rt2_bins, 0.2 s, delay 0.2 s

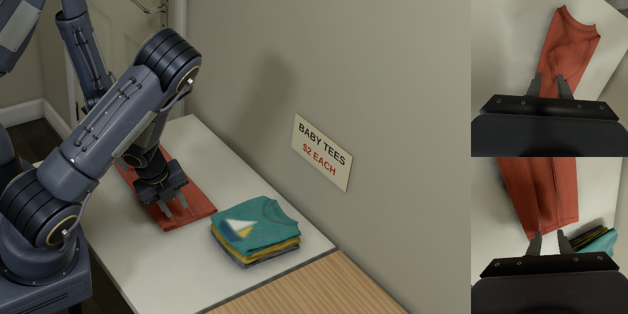R 417 -70 54, 40 0 -92, 90 -18 39, 31. L 405 131 61, 32 9 -94, 93 16 33, 31. Base. Camera -245 -1150 1152, 49 64 -60, 82 -57 6

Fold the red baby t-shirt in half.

0 124 127 131 135 136 110 183 138 120 134 131 140 106 183 128 128 128
